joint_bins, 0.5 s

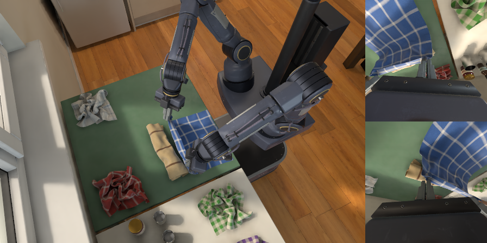R joints 0 31 36 97 -44 52 20, 503 -28 930, 32 20 -93, -55 84 0, 2. L joints -35 21 -40 99 10 46 -45, 510 193 928, 31 -22 -93, 57 82 0, 3. Torso joints 404. Base. Camera 651 490 1867, -19 -44 -88, -90 44 -3

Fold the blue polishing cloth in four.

126 113 126 166 125 108 147 0 115 109 122 165 112 107 138 11 128 128 128 128
